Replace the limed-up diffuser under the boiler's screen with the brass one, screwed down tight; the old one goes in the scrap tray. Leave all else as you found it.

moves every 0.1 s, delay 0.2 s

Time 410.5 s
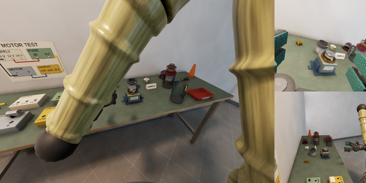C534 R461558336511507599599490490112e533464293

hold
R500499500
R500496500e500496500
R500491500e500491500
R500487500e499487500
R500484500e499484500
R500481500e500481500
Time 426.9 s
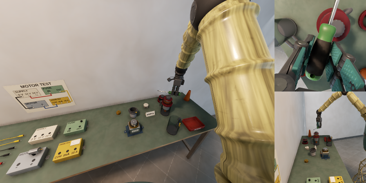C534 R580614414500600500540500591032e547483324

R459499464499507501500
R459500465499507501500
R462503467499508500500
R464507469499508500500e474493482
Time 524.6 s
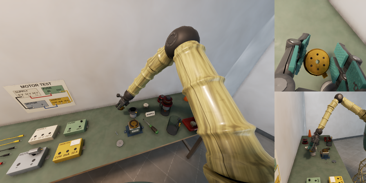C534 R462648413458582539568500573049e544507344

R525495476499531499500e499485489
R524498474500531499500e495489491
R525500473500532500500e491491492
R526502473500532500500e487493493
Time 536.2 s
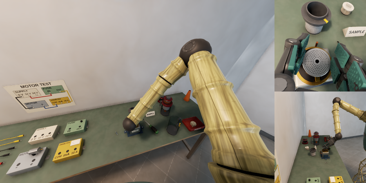C534 R494654378507569572599500490051e561519351

R500505500
R500508500
R500506500
hold
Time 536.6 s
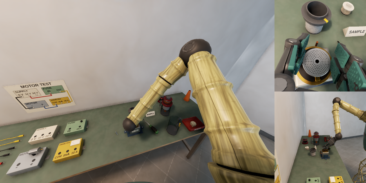C534 R494655378507569572599500490051e561520352

hold
R499500500
R499500501
hold
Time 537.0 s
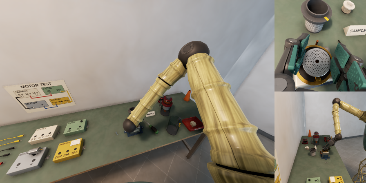C534 R494657378507568573599500490051e560521352

hold
R500500500500500500518
hold
hold
hold
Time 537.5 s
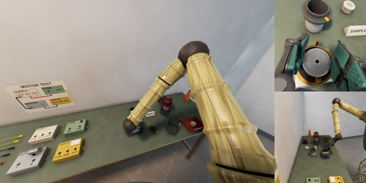C534 R494657378507568573599500490053e560521352

hold
hold
R499486500
R496473500498499500497
R482475498493494500500
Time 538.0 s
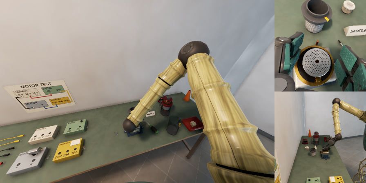C534 R494656378507569572599500490069e561519351

R465485496487489500493e499479488
R454493496482485499500
R449498496480483499495
R450504496480482498500
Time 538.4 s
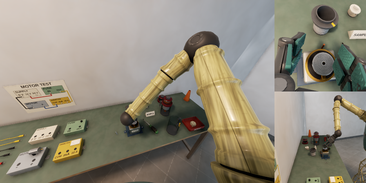C534 R484647377500578563600499501062e560510346

R453509496480482497496
R460520496480482496500
R466531496480482495496e489542523
R473541498480482493500e492559529
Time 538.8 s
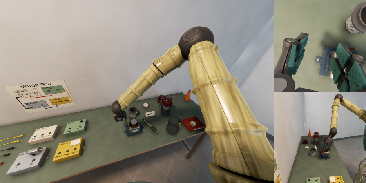C534 R463650376491593535596499527053e552513348

R479545498482483492500
R485545497488488494500
R491539497494493497500
R497523498497497499500
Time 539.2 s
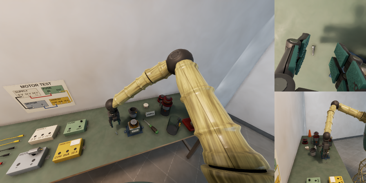C534 R452667374497600506586499551049e546537358

hold
hold
hold
R500510500501500500480
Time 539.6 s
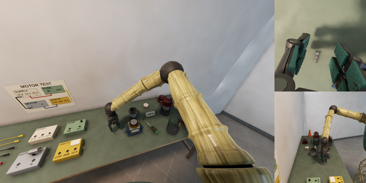C534 R451676374499600502584500554049e545543360

R501520500501500500479
R501520500
R500513500
R500511499
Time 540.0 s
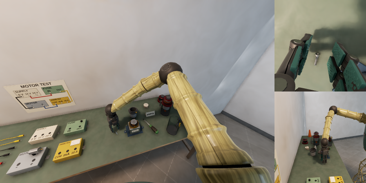C534 R451681374499600502584500554028e543547361

R500510499
R500506500
hold
hold
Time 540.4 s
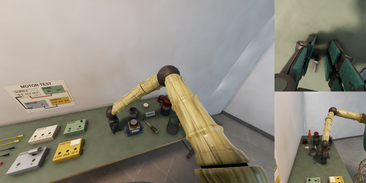C534 R451685374499600502584500554028e542549362

R500502501500500500490
R500502501500500500490
R500502500501500501490
R500502500501500501482
hold
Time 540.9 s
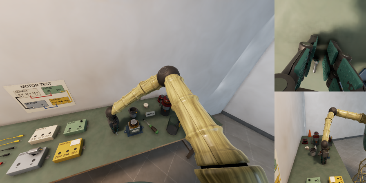C534 R451685374499600502584499554018e542549361

hold
hold
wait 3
R500488500
R500473500502500501500
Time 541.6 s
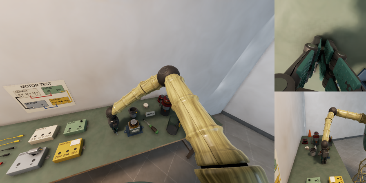C534 R451686374499600503584500554009e542549362

R504461500508500505500
R508458500514499510500
R510458500517498512500
R511461500517498512500
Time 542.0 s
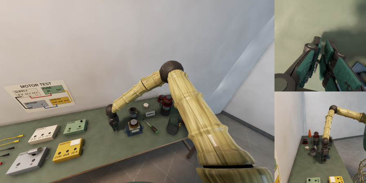C534 R453673374493599511584500554009e547533357

R511464501517499512500
R510465500517499512500e541489495
R511464501517499513500e553505500
R515466502518499514500e562518503
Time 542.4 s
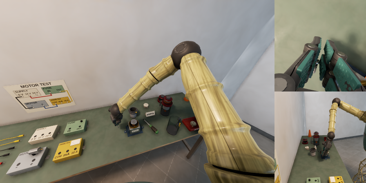C534 R457656374475590536583500556009e560519352

R520469502520498515500e568531504
R527476502521499516500e571544503
R534485502521499516500
R539492502521499516500
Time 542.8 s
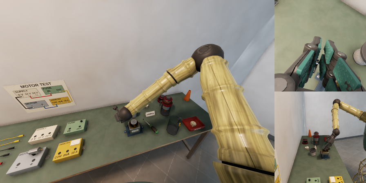C534 R465642374456569558581502559009e587530352

R541497502521499516500
R542502501521500516500
R542507501520500516500e563569477
R541511501519500515500e555564473
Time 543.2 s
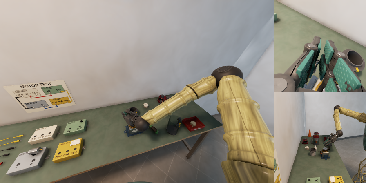C534 R481638374442537573579503561009e618557347

R530517500514500511500e534551480
R515522500507500505500e513533492
R504518501e502517498
Re499507500
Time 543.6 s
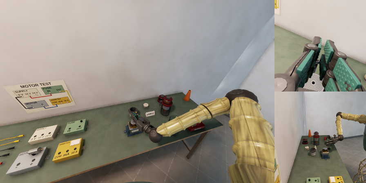C534 R495643374437508578578504562009e633577340

hold
R501500500500500500500
hold
hold
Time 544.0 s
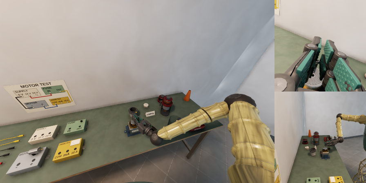C534 R496646374438507578578504562009e634579340

R499503500
R499507501
R499506501
hold
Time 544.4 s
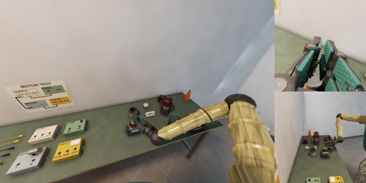C534 R496647375437507578578504562009e634580340

hold
hold
hold
R499501500
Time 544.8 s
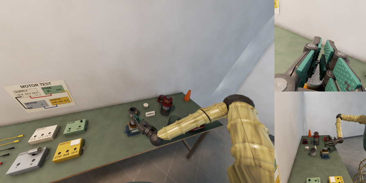C534 R496648375437507578578504562009e633581340

hold
R500501500
R500501500
R500502500
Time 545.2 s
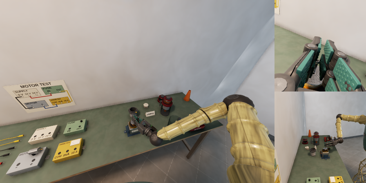C534 R495648375437507578578504562009e633581340

hold
R499502499
R499502499
hold
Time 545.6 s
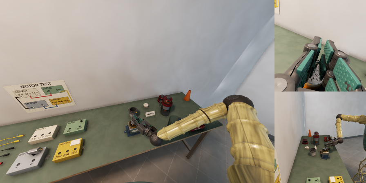C534 R496649375437507578578504562009e633581340

hold
R500500500
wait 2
R499504500
R499507500
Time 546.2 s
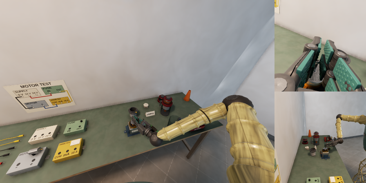C534 R496650375437507578578504562009e633582340

R500508500
R500508500
hold
R499502500
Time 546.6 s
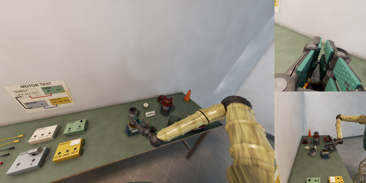C534 R496652375437507578578504562009e632584341

hold
hold
hold
R501499499
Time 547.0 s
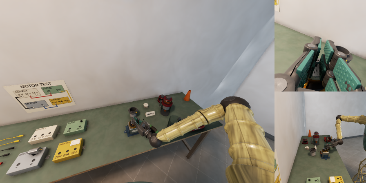C534 R495653375437507578578504562009e632584341

hold
hold
R499500500
hold
hold
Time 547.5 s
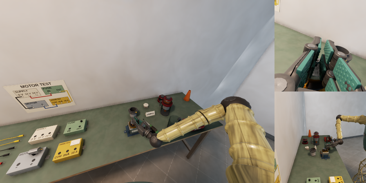C534 R496653375437507578578504562009e632584341

hold
R500502500
R500503500
R500503500
R500502500500501501500
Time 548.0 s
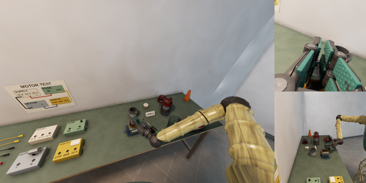C534 R496654375437507578578504562009e632585341

R500501500501507501500
R499500500500513500500
R498500500500516500500
R498500500500516500500
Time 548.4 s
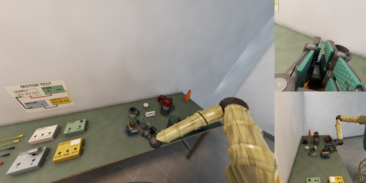C534 R495655375443506582582504556009e628589343

R498499500500515501500
R499499500500514501500
R499499500500509501500
hold
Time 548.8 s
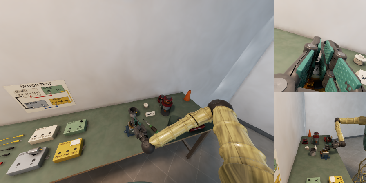C534 R495655374465507593594504535009e618598348

hold
R500499500501500500510
R500499500501500500509
hold
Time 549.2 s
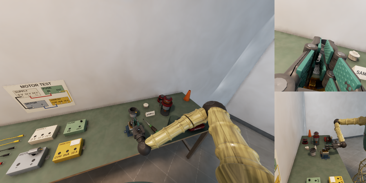C534 R494655374469507595595504530009e616599349

R500499500500500500500
hold
hold
hold
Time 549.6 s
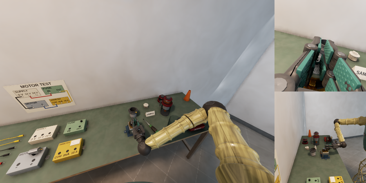C534 R495654374469507595595504530016e617599349

R500500500
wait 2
R500494500500500500536
R499489500
R499491499
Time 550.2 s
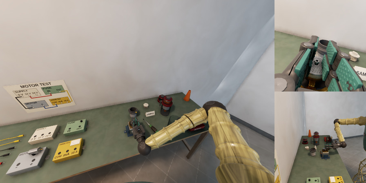C534 R495654374470507595595504530019e617598348

hold
hold
hold
R500487500
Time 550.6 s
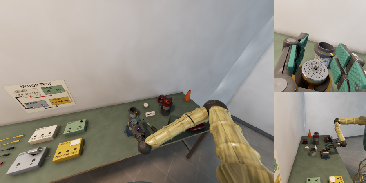C534 R495651374470507595595504530055e617597349

R502476500
R514483500498497499503
R527496499496494497504
R538507499494492497500e548475469
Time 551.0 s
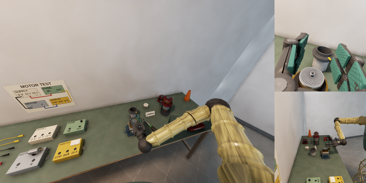C534 R497645374468508594595504532055e623591347

R543514499493491496500
R544516499493490495500
R544515499493490495505
R545515499493491495500
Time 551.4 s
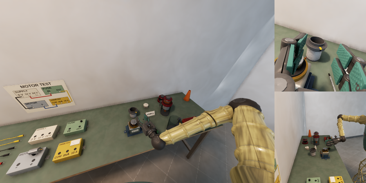C534 R512649374458517589591502542059e639583336

R545516499493491495500
R543516499493491495500
R539517499494492495500
R525523500496495496500
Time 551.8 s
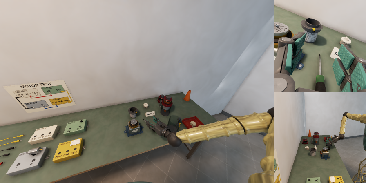C534 R534657373447531579583501556064e664575307

R510528500498497498503
R502519501
R500506500
hold
